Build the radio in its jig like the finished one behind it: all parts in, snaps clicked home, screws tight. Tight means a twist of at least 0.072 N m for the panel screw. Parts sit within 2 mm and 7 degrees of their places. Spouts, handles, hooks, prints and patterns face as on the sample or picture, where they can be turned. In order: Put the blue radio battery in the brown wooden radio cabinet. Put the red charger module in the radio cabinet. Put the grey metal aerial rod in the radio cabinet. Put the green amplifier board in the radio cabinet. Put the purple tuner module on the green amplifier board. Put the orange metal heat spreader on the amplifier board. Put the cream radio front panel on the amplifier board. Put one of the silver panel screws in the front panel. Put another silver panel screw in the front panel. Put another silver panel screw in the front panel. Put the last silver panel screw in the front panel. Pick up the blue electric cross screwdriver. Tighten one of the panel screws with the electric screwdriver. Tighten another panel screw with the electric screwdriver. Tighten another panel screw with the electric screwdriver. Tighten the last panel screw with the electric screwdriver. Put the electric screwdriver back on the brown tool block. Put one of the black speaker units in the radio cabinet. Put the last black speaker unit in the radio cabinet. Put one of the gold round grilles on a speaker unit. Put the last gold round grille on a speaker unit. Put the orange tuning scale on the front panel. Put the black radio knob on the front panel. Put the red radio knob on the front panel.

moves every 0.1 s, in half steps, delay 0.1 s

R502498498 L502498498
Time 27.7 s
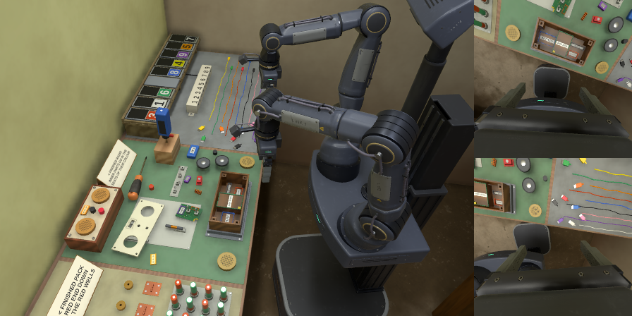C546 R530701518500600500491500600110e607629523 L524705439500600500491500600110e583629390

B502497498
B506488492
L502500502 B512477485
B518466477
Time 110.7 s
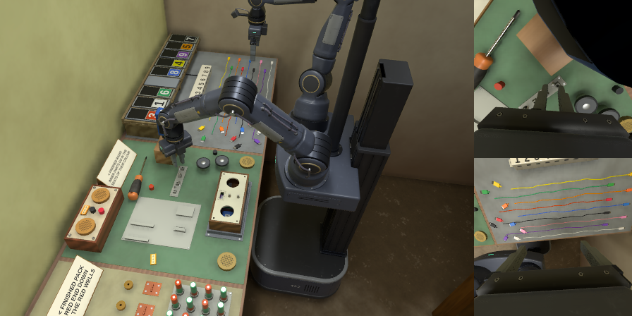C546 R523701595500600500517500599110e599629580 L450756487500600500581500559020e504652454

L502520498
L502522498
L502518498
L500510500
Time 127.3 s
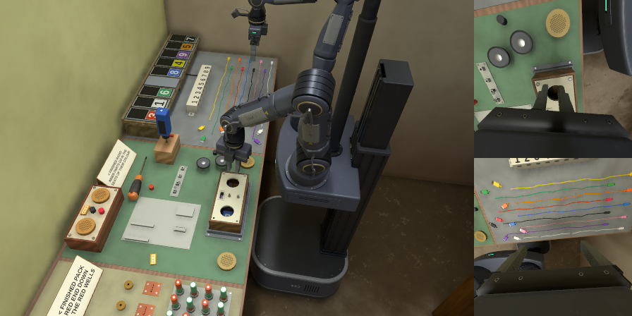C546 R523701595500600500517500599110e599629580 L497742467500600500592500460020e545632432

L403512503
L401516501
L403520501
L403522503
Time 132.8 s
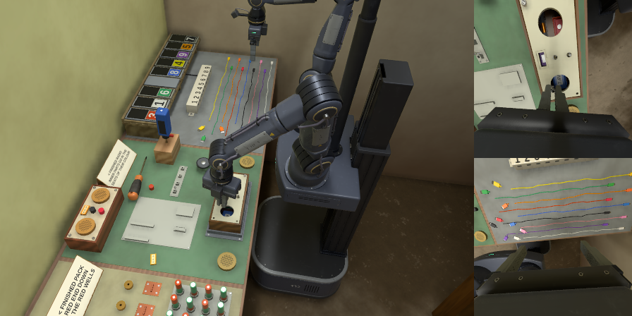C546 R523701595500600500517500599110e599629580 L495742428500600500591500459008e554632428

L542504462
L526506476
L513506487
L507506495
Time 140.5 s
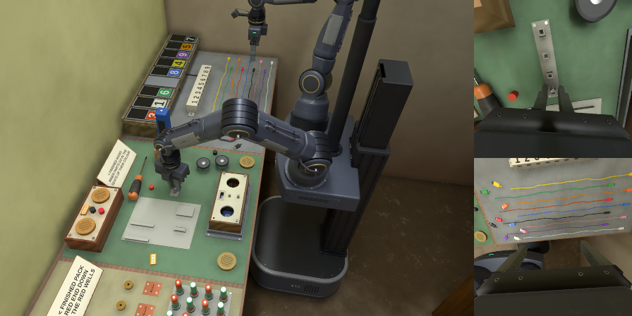C546 R523701595500600500517500599110e599629580 L449762462500600500591500460010e505655436

hold
hold
L502490500
L502472500
L509456493
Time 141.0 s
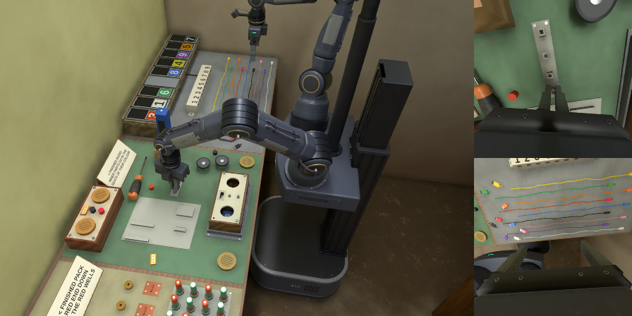C546 R523701595500600500517500599110e599629580 L449761462500600500591500460008e506654436

L520444480
L536442461
L554448443
L565460430
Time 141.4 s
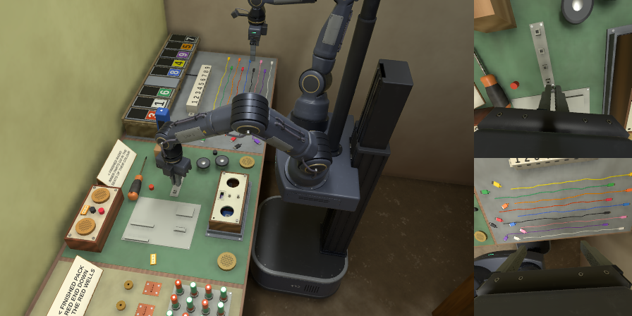C546 R523701595500600500517500599110e599629580 L453751458500600500591500460008e513649433

L569470426500500500500
L571478424
L571482424
L570486422
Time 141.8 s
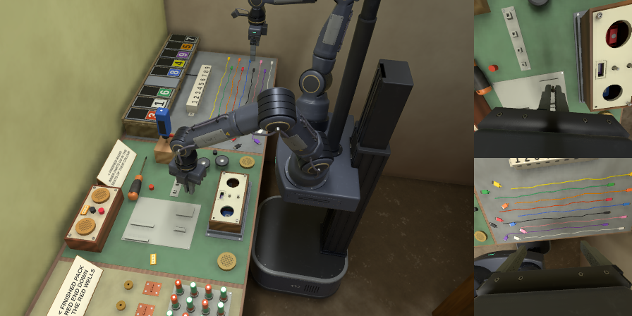C546 R523701595500600500517500599110e599629580 L467744443500600500591501459008e530640426

L567492426
L561498433
L549502448
L535504465
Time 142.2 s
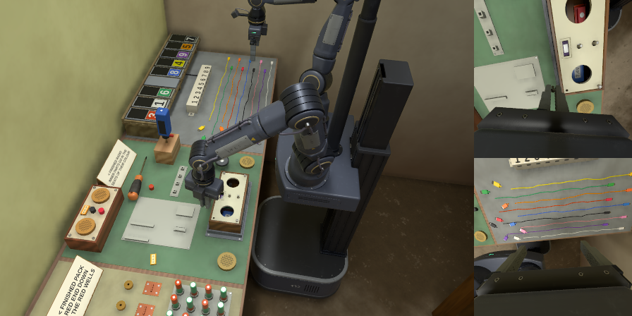C546 R523701595500600500517500599110e599629580 L482742426500600500591500460008e545635424

L520504480
L509506489
L505506494
hold
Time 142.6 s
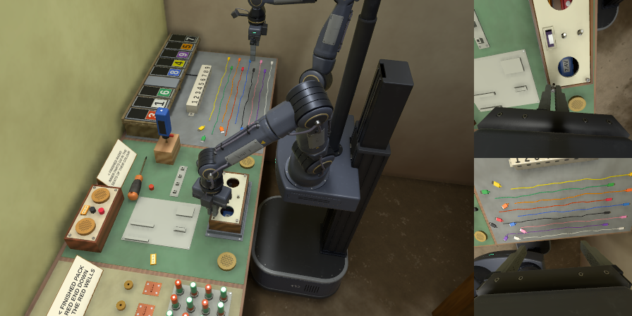C546 R523701595500600500517500599110e599629580 L486744421500600500591500459008e546635424

hold
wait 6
L502500500
L504504500
L504506500500498500500
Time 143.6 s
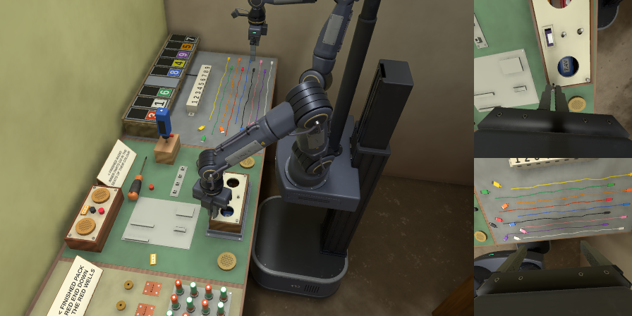C546 R523701595500600500517500599110e599629580 L486744421500600500591500459008e546635424

L502508500
L502510500
L502512500
L502510500
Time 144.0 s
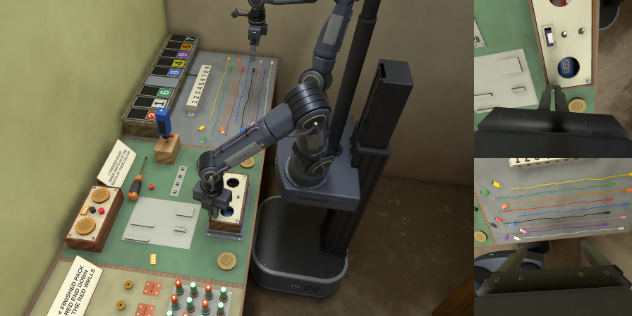C546 R523701595500600500517500599110e599629580 L486746421500600500592500460008e545636424

L502510500
L502508500
L502504500
L502502500
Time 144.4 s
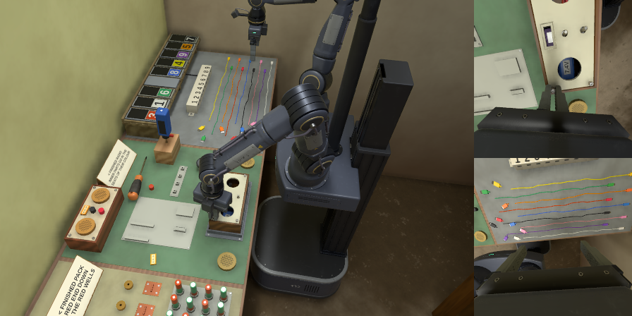C546 R523701595500600500517500599110e599629580 L486749421500600500592500460008e543636423

hold
hold
L500498500500500500510
hold
L502500500
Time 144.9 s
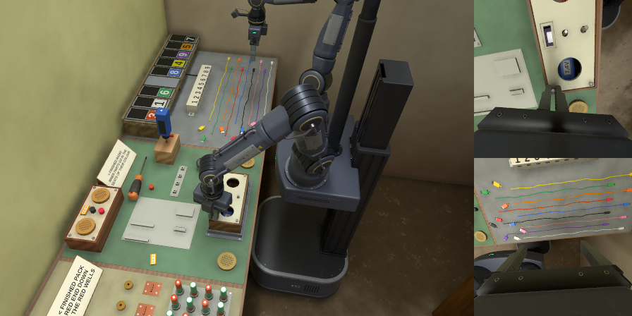C546 R523701595500600500517500599110e599629580 L486749421500600500592500460008e543636423

hold
hold
hold
L502498500
L502492500
